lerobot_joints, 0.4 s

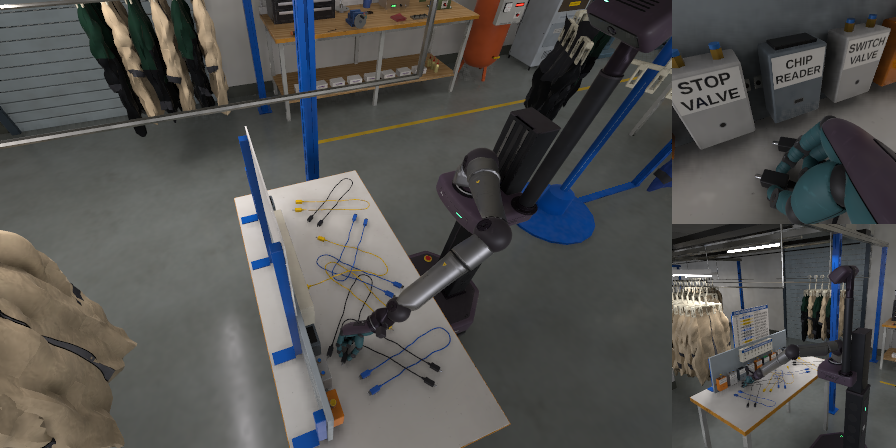R joints -58 86 -44 63 -18 8 136, 700 361 15, 41 46 -79, 75 -66 0, 4, tips 15 33 124, 16 61 125, 7 44 68, -10 40 60, -21 40 54. Torso joints 763. Base. Camera 863 679 1087, -23 -61 -76, -94 34 1
{"j1.pos": -57.8, "j2.pos": 86.0, "j3.pos": -43.6, "j4.pos": 62.7, "j5.pos": -17.6, "j6.pos": 7.5, "j7.pos": 136.2, "grip.pos": 4, "thumb_x.pos": 15.5, "thumb_y.pos": 33.5, "thumb_z.pos": 123.7, "index_x.pos": 15.8, "index_y.pos": 60.5, "index_z.pos": 124.7, "middle_x.pos": 6.7, "middle_y.pos": 43.7, "middle_z.pos": 67.8, "ring_x.pos": -9.5, "ring_y.pos": 40.3, "ring_z.pos": 60.3, "little_x.pos": -20.9, "little_y.pos": 39.5, "little_z.pos": 54.2, "t1.pos": 763.5, "forward.pos": 0.0, "left.pos": 0.0, "turn_left.pos": 0.0}

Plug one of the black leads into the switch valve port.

{"j1.pos": -61.6, "j2.pos": 80.9, "j3.pos": -45.0, "j4.pos": 69.9, "j5.pos": -16.1, "j6.pos": 9.6, "j7.pos": 137.3, "grip.pos": 0, "thumb_x.pos": 15.7, "thumb_y.pos": 39.0, "thumb_z.pos": 122.1, "index_x.pos": 16.6, "index_y.pos": 55.3, "index_z.pos": 123.1, "middle_x.pos": 6.8, "middle_y.pos": 44.7, "middle_z.pos": 65.0, "ring_x.pos": -10.5, "ring_y.pos": 41.3, "ring_z.pos": 58.3, "little_x.pos": -21.0, "little_y.pos": 40.7, "little_z.pos": 52.5, "t1.pos": 763.5, "forward.pos": 0.0, "left.pos": 0.0, "turn_left.pos": 0.0}
